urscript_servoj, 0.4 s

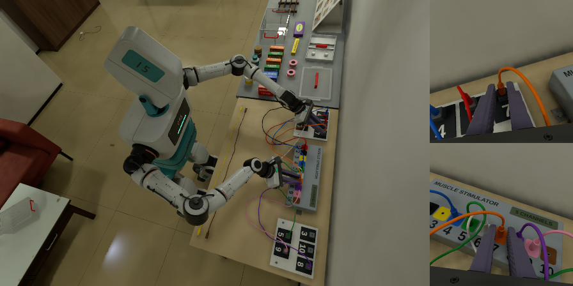R joints 92 24 -110 88 -141 47 80, 676 -55 75, 75 18 -64, 23 -97 -1, 20. L joints 83 37 -100 64 -116 27 34, 768 257 53, 76 -16 -64, -20 -98 0, 20. Torso joints 311. Base. Camera 594 -499 1129, -28 45 -85, 95 28 -17
servoj([1.6055, 0.4140, -1.9226, 1.5436, -2.4549, 0.8289, 1.3975]) # right
rq_move(216) # right
servoj([1.4410, 0.6449, -1.7493, 1.1133, -2.0188, 0.4767, 0.5946]) # left
rq_move(216) # left
set_torso([0.311])
set_base([0.000, 0.000, 0.0000])

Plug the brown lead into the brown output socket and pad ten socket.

servoj([1.6257, 0.4430, -1.9207, 1.6032, -2.4445, 0.8530, 1.3919]) # right
servoj([1.4557, 0.6899, -1.7469, 1.2007, -2.0838, 0.5139, 0.6560]) # left
set_base([0.000, 0.000, 0.0002])
